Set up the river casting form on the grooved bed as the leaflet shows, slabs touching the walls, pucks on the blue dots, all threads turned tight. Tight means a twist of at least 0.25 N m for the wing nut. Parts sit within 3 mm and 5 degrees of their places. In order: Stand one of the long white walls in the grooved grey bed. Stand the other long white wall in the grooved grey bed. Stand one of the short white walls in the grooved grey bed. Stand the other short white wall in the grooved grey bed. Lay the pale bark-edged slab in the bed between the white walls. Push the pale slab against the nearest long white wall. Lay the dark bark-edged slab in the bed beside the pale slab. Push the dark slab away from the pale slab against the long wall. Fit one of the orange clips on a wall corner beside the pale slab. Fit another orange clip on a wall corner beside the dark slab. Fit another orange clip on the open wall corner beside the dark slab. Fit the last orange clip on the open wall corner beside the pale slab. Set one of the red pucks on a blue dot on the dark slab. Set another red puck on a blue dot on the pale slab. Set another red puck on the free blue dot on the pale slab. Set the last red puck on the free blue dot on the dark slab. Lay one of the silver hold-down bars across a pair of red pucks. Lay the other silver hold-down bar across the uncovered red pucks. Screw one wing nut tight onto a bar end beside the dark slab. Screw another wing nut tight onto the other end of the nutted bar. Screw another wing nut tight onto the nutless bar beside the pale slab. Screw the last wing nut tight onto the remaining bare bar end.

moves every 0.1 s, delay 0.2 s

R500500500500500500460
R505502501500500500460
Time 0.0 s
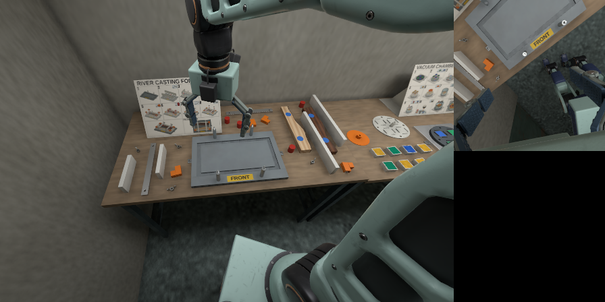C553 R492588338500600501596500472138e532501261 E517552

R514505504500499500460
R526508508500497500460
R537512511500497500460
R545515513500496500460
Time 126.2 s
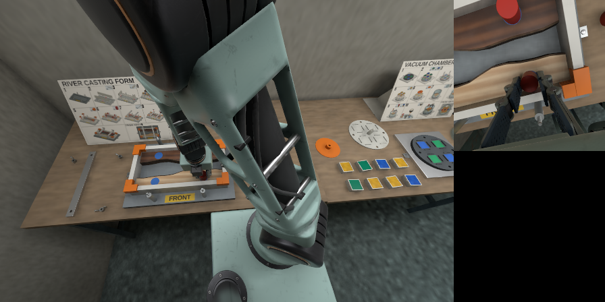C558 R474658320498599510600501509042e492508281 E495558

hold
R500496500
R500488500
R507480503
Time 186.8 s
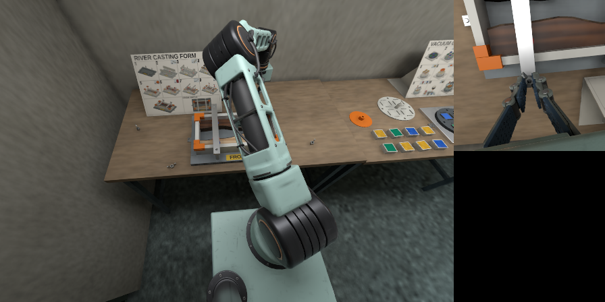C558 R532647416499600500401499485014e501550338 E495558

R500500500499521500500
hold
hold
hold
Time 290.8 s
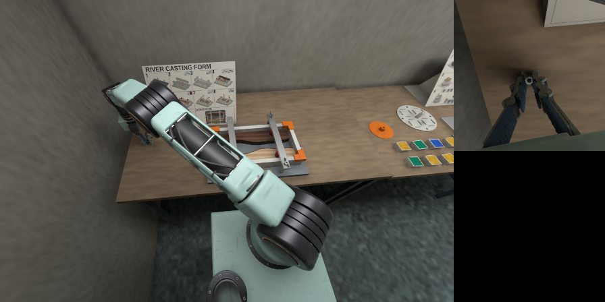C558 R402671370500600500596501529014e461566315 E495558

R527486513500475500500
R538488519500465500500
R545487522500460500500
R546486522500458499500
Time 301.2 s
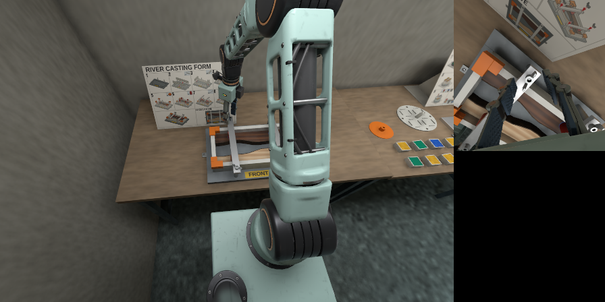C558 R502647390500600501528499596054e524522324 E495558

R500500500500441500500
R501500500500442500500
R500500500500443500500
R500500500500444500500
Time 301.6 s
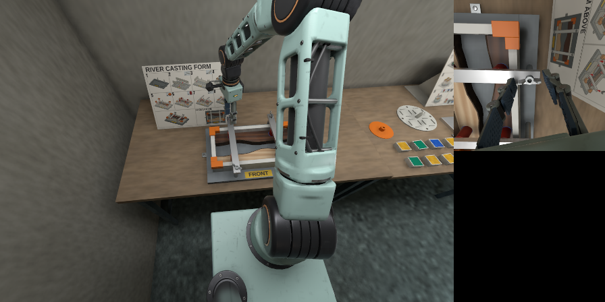C558 R502647390500600501443499582054e531524326 E495558

R500500500500451500500
R500500500500463500500
R500500500500479500500
hold
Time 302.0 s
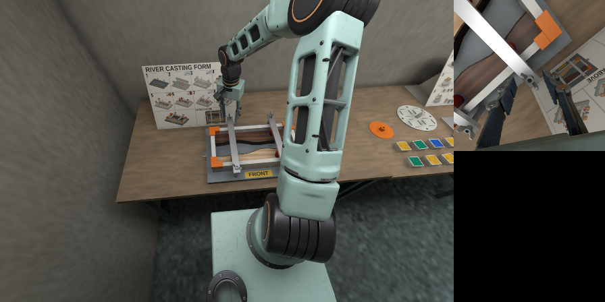C558 R502647390500600501403500524054e538526327 E495558

hold
hold
R500500500500500500460
R500500500500500500460
R500500500500500500460
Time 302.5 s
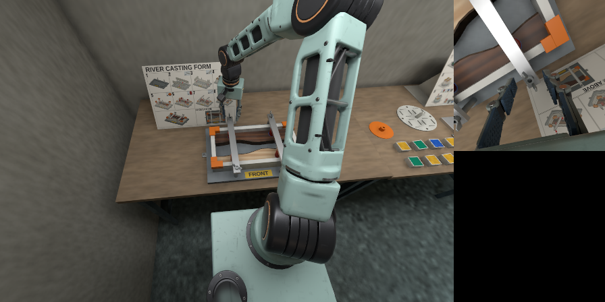C558 R503647390500600501402500518054e539526328 E495558

R500500500500500500460
R500500500500500500463
hold
hold
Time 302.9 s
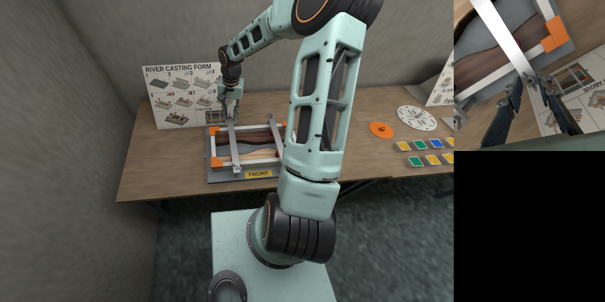C558 R503647390500600501402500518016e539526328 E495558

R500500500
R500500500499508500500
R500500500499522500500
R500500500500537500500
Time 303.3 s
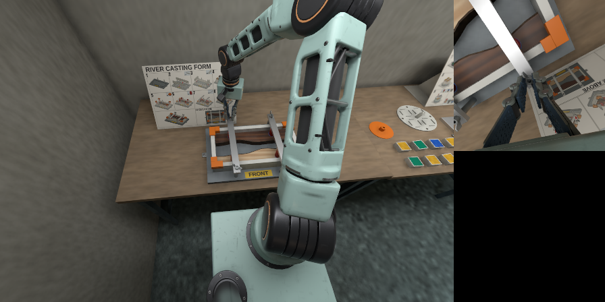C558 R502647390500600501402500519014e538526328 E495558

R500500500500550500500
R500500500500557500500
R500500500500558500500
R500500500500559499500
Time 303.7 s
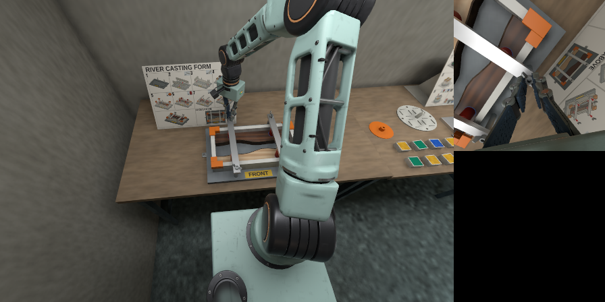C558 R502647390500600500431500572014e532524326 E495558

R500500500500559499500
R500500500500558500500
R500500500500559500500
R500500500500558499500
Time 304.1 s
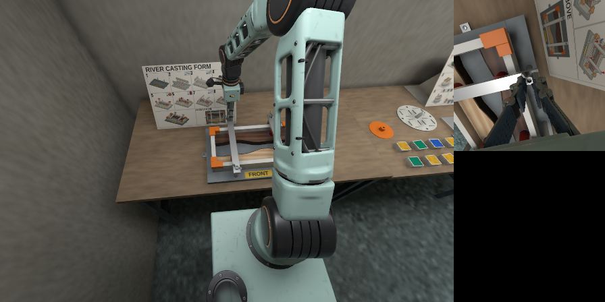C558 R502647390500600501511500599014e525523324 E495558

R500500500500558499500
R500500500500558500500
R500500500500558500500
R500500500500559500500
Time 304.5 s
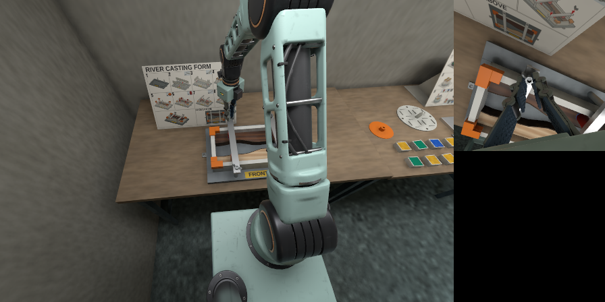C558 R502647390500600501578500563014e519522323 E495558

R500500500500559500500
R500500500499559500500
R500500500499559500500
R500500500500559499500
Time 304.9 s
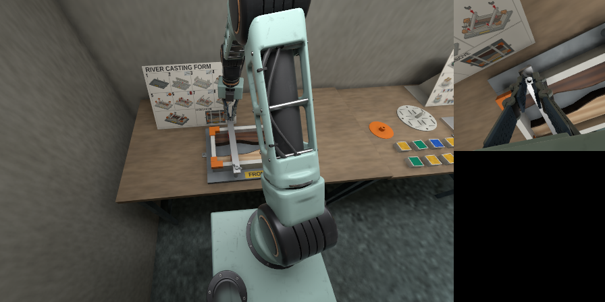C558 R502647390500600501595501470014e509523321 E495558

R500500500500559499500
R501500500500558499500
R501500500500558499500
R501500500500558499500
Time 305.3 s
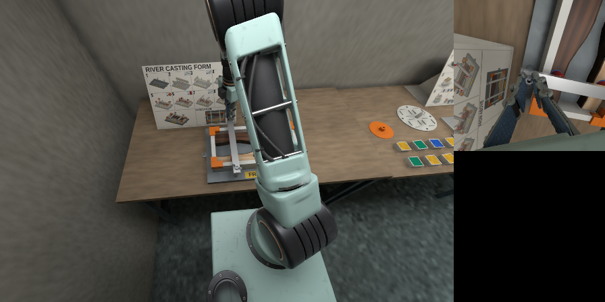C558 R502647390499600500546500411014e503524320 E495558

R501500500500559499500e477509496
R501500500500558499500
R501500500500559499500
R501500500500559499500
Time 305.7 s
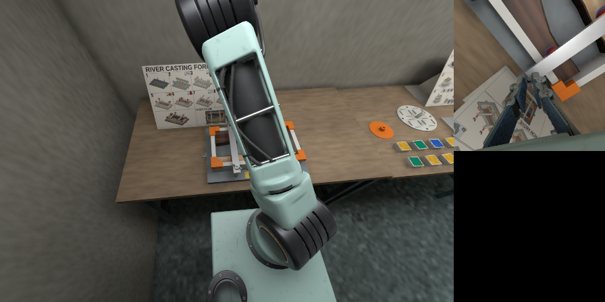C558 R502647390499600500452500412014e493528318 E495558

R501500500499559499500
R501500500499554500500
R501500500500545500500
R500500500500530499500
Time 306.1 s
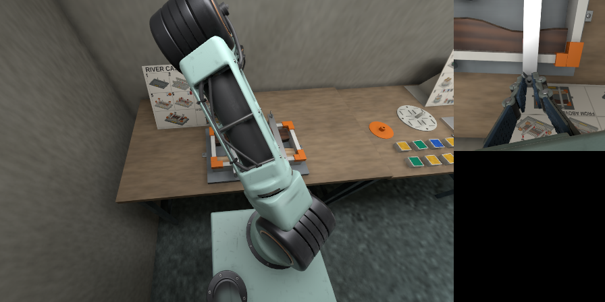C558 R502647390499600500405499470014e487531317 E495558

R500500500500514499500
hold
hold
R501500500500499500540
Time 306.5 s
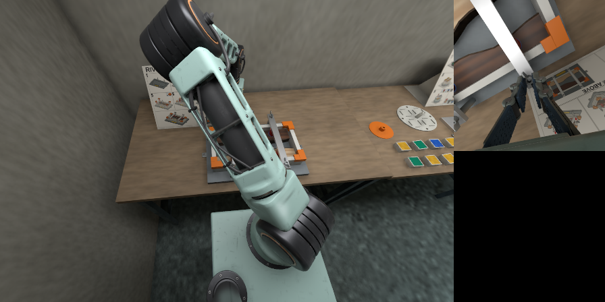C558 R502647390499600500401499517014e483534316 E495558

hold
hold
hold
hold
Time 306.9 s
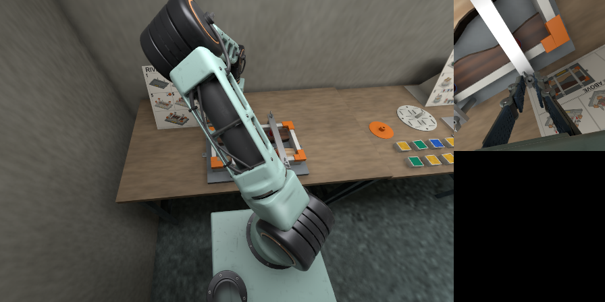C558 R502647390499600500401499516032e483534316 E495558

hold
R500500500500498500500
R499500500500486500500
R500500500500470500500
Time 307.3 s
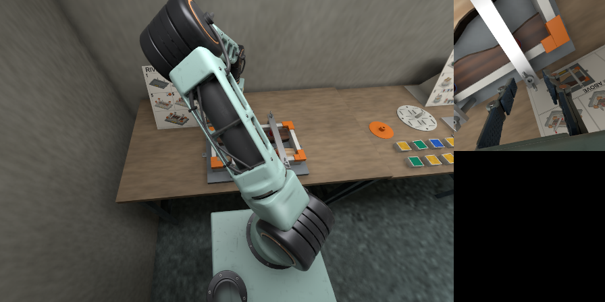C558 R502647390499600500401499516054e483534316 E495558

R501500500500455500500
R500500500500446500500
R500500500500443500500
R500500500500442500500
